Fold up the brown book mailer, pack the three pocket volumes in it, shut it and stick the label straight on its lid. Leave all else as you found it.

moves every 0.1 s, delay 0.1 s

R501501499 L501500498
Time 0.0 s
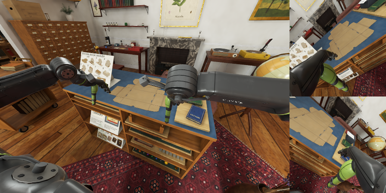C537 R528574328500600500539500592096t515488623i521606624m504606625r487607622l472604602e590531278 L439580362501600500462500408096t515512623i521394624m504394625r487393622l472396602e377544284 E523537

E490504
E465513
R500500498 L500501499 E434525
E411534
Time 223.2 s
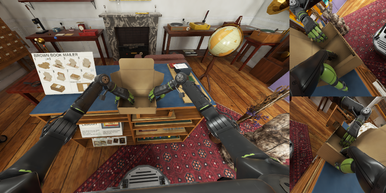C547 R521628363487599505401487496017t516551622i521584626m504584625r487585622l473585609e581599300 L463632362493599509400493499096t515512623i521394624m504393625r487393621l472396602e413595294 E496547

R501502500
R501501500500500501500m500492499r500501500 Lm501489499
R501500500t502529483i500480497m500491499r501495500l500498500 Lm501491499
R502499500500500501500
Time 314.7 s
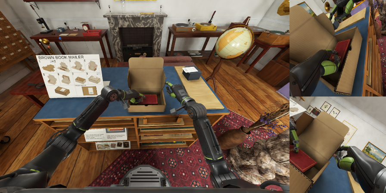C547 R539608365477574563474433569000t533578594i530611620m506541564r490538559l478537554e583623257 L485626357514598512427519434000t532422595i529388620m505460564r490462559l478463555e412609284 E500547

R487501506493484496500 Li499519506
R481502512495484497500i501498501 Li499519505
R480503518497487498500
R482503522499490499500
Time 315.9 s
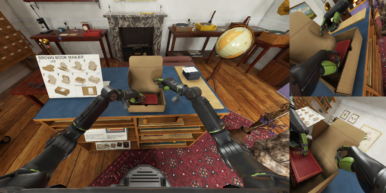C547 R528610377463581547450441563000t533578594i530609621m506541564r490538559l478537554e589612277 L485626357515598512427519434000t532422595i529389621m505460564r490462559l478463555e412609283 E500547

R524494476496489497500
R538493477496487497500
R545494487497488497500i499500501
R540485491497491497500i500500501
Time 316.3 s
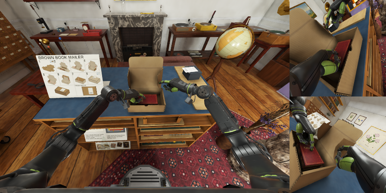C547 R541607369461584536438446557000t533578594i528611621m506541564r490538559l478537554e601604273 L485626357515598513427519434000t532422595i529390621m505460564r490462559l478463555e411609284 E500547

R530473487496494496500 Li498521505
R519463481495496494500i501499500
R510456477494497492500 L496513497
R498452482494497492500 L498502498
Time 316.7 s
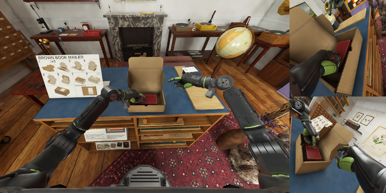C547 R551593361465589528430455556000t533578594i529610621m506541564r490538559l478537554e610594274 L485625357515598512427519434000t532422595i529390621m505460564r490462559l478463555e411609284 E500547

R487451492493497491500 L499487499
R478452503493497491500 L500469496498500504500
R473452509494497492500 L500455491501500501500i498511502
R471453510495497492500 L502458491506498497500i501488497
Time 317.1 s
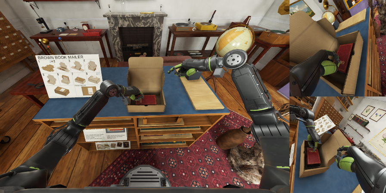C547 R544572360476595518423470556000t533578594i529610621m506541564r490538559l478537554e606580289 L486614355512599511427516434000t532422595i527411626m505460564r490462559l478463555e412605288 E500547

R472455509495497492500 L504471494510495493500i502485496
R480469506496498494500 L506483497513493490500i502483496
L506490500514493489500
L507494501514494489500i500494499
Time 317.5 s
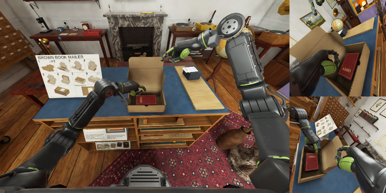C547 R537559363483598511419480556000t533578594i529610621m506541564r490538559l478537554e597568301 L489604354522593529436537432000t532422595i529393622m505460564r490462559l478463555e412609283 E500547

R501501499 L507496502515494489500
L507497502515493489500
L507498502515493489500
L506499502515493490500
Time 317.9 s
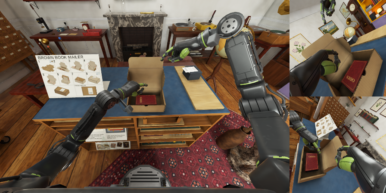C547 R537559364483598512420479556000t533578594i529610621m506541564r490538559l478537554e597568301 L492601357533580551451560437000t532422595i528390622m505460564r490462559l478463555e415617273 E500547

L506499502514493490500
L507499502514493489500
L507499503515493489500
L507500503515493489500
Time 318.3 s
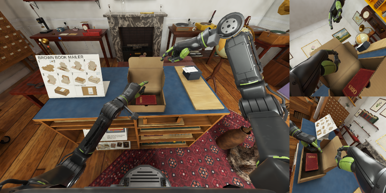C547 R537559364483598512420479556000t533578594i529610621m506541564r490538559l478537554e597568301 L495600359538561569468579448000t532422595i528390622m505460564r490462559l478463555e426626261 E500547

L506500503514493490500
L504500502510495493500
hold
hold
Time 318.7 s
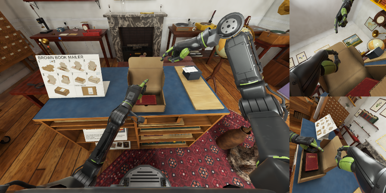C547 R537559364483598512420479556000t533578594i529610621m506541564r490538559l478537554e597568301 L497599360538547579479588458000t532422595i528390622m505460564r490462559l478463555e436630253 E500547

hold
hold
hold
R499500498 L499500498
R498499497 L498499497
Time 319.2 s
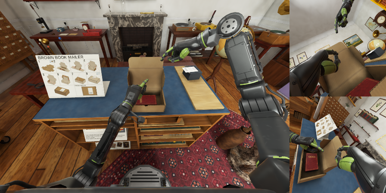C547 R537559364483598512420479556000t533578594i529610621m506541564r490538559l478537554e597568301 L497599360538547579479588458000t532422595i528390622m505460564r490462559l478463555e436630253 E500547

hold
hold
hold
R488498515 L502500510503500498500
R477496532500501499500 L504499521505500497500
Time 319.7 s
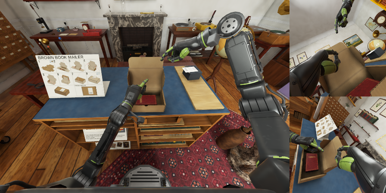C547 R536559364483598512420479556000t533578594i529610621m506541564r490538559l478537554e595567303 L497598360539547580479588458000t532422595i528390622m505460564r490462559l478463555e436630254 E500547

R471496539499501498500 L505498527506499497500
R471497538 L504498525506499497500
R474500535500500498500 L503498514504500498500
R478504530500501498500 L500499503502500499500
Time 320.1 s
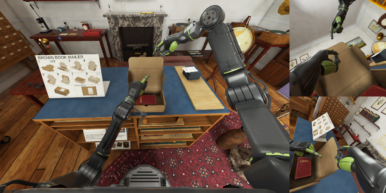C547 R525557380484598510420481557000t533578594i529610621m506541564r490538559l478537554e579558311 L500597371540538583484592465000t532422595i528390622m505460564r490462559l478463555e441628260 E500547

R486512519
R494520509
R499525504
R500524501 L501501500
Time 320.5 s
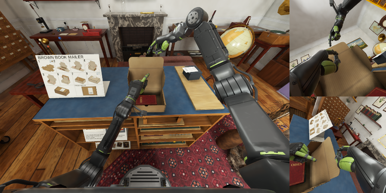C547 R521563388486599510420483557000t533578594i529610621m506541564r490538559l478537554e574559313 L500597371540537584484593466000t532422595i528390622m505460564r490462559l478463555e441628261 E500547

R500516491
R499506481
R499500476501501501500
R500500476
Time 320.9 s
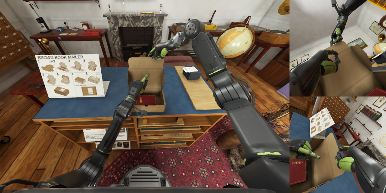C547 R520568384486598511420482557000t533578594i529610621m506541564r490538559l478537554e579566310 L500597371540537584484593466000t532422595i528390622m505460564r490462559l478463555e441628260 E500547

R500501477
R499501477
R499501477500500500500
R500502477500501501500 L499501499
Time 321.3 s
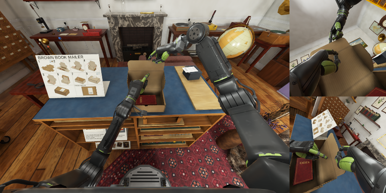C547 R520568374485598511421481558000t533578594i529610621m506541564r490538559l478537554e584570308 L500597371540538584484593466000t532422595i528390622m505460564r490462559l478463555e441628261 E500547

R499504477500502502500 L499503499
R499507478501503502500 L499505500i501499499
R498510480502504502500i501498501 L500507501
R498513481502504502500 L500508502i500501500
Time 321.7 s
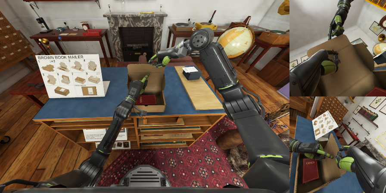C547 R520570366483598514424478561000t533578594i527613620m506541564r490538559l478537554e590575304 L500598371540537584484593467000t532422595i530388621m505460564r490462559l478463555e441628260 E500547

R497517482502505503500i503495502 L500509503i499503501
R497520484502506503500 L500510503i498504502
R497523487502506503500i504493503 L499511504
R496526490503506503500i504492503m500499500 L499513505i497505502
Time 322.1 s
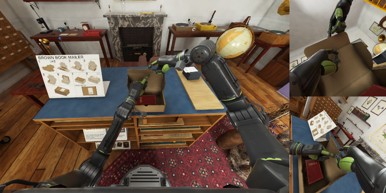C547 R519575360480596520432471567000t533578594i527614620m506541564r490538559l478537554e594583298 L500600372541536584484593468000t532422595i531387620m505460564r490462559l478463555e441629261 E500547

R496527494504507503500i503492503 L499514506i497505502
R495527496505508504500i502492503 L499515505i497505502
R494527498506509505500i501492503 L498515504
R495526499507508505500 L496514501
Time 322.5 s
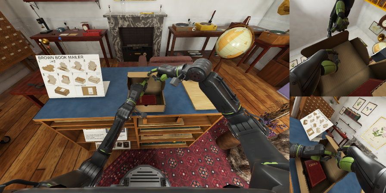C547 R518584358475592531442461571000t533578594i530610621m506540564r490538559l478537554e596593290 L500606373541537584484593467000t532422595i529391622m505460564r490462559l478463555e441628261 E500547

R496518499505505503500e501512489 L488510483498500501500i498502500
Ri500495501 L479505463497501501500i498501500
Ri499496501 L475501452497502501500i501498499
L474499452496502502500i502497499
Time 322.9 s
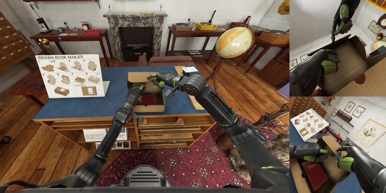C547 R516589358473588538449453572000t533578594i531607622m506540564r490538559l478537554e597597286 L494609364541539582482592465000t532422595i527393622m505460564r490462559l478463555e432630249 E500547

Ri498498500 L473493457494504503500
Ri498499500 L473485464492506505500
R498506503501502500500 L476476479490508507500i500499500
R496508504503503502500i499499501 L479468492488509508500
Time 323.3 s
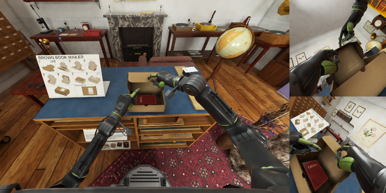C547 R517589358473588538449453572000t533578594i529608621m506540564r490538559l478537554e597598286 L483605347543550575475587457000t532422595i529391621m505460564r490462559l478463555e410624244 E500547

R495509505504504502500i499498501 L480464498486509509500
R495509504504504502500 L481465500486510510500
R495510504504504502500i500498501 L483467503486510510500
R495509504504504503500 L486469507487509510500e468439540
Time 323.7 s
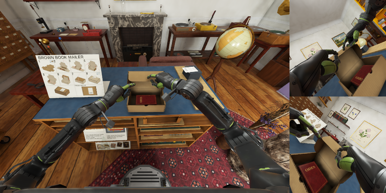C547 R515591360471584546455446571000t533578594i527609622m506540564r490538559l478537554e594603283 L474590346544569558457573446000t532422595i529390621m505460564r490462559l478463555e385600263 E500547

R495509504504504502500i501498501 L493474516487509511500
R495509503504503502500i501498501 L501480522488509510500
R497508503502502501500 L503488515493506506500
Ri502497501 L502495504
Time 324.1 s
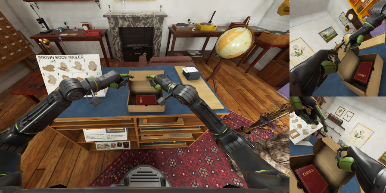C547 R513593361470579553461439569000t533578594i528610621m506540564r490538559l478537554e591607280 L472581353538584539440555441000t532422595i529390621m505460564r490462559l478463555e384585278 E500547

L500499499500500500500
hold
hold
hold
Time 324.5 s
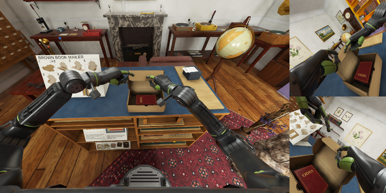C547 R513593361470579553461439569000t533578594i529610621m506540564r490538559l478537554e591608280 L472580353538584538440554441000t532422595i529390621m505460564r490462559l478463555e384585278 E500547

L508498519495503505500
L516494538491507510500
L521491546489509512500
L521493546489509513500
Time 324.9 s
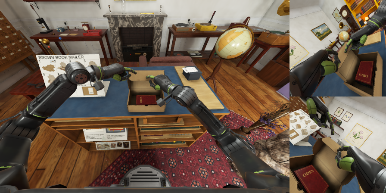C547 R513593361470579553461439569000t533578594i529610621m506540564r490538559l478537554e591608280 L476579363532590528431543441000t532422595i529390621m505460564r490462559l478463555e395579294 E500547

L520497542490509513500
Ri499497501 L517502534491509512500
L510515517493507510500
R499504500500500500500 L504525501496504507500
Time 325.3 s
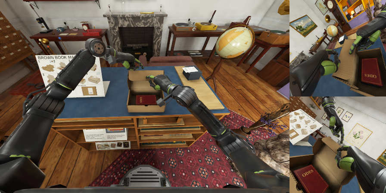C547 R513593361470579553461439569000t533578594i530610621m506540564r490538559l478537554e591608280 L483579379517598510418520447000t532422595i529390621m505460564r490462559l478463555e413569308 E500547

R496510502505503502500 L499520495498502504500
R493516503510506505500 L499509494
R493521494510506505500 L499505486i501503501
R496523484508505503500i499500500 L499507476i502504501
